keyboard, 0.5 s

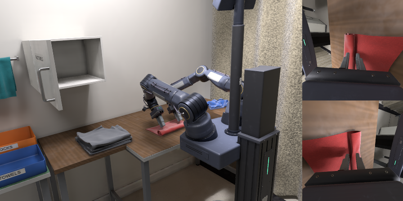R 173 618 1574, 36 78 -51, 46 -63 -63, 19. L 44 617 1481, 36 78 -51, -45 62 64, 19. Base. Camera 665, -2 28 96, 100 6 0

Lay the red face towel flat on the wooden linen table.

R> r23 i13 j10 z16 L> r23 i13 j10 z16
